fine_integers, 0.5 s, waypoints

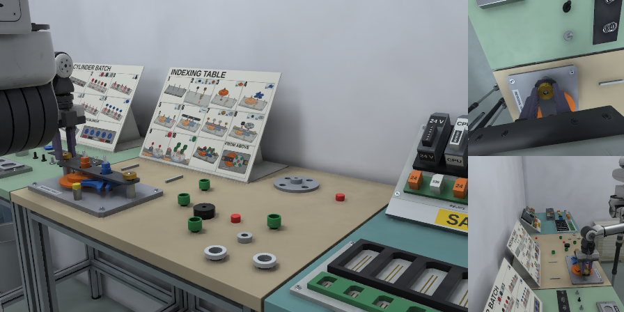R 586 467 74, 0 0 -100, 100 6 0, 27. Base. Camera -25 -594 368, 75 61 -26, 63 -78 -2
58648,46728,7371,21523,22847,-48,2714,0,0,0

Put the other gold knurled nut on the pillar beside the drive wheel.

58649,46764,7279,30235,8606,-38,3950,53,9,-6
